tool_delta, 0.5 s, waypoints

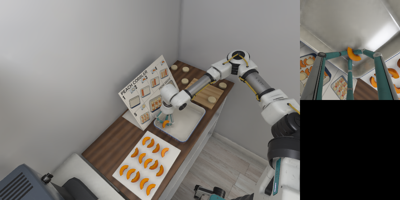R 27 964 614, -8 100 6, -41 2 -91, 24, tips 0 -16 199, 18 10 200, -16 10 199. Base. Camera 989, -6 77 64, 100 7 0

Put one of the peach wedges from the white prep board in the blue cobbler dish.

R500500505500500500485t500501500i492497498m505500499 B500500500
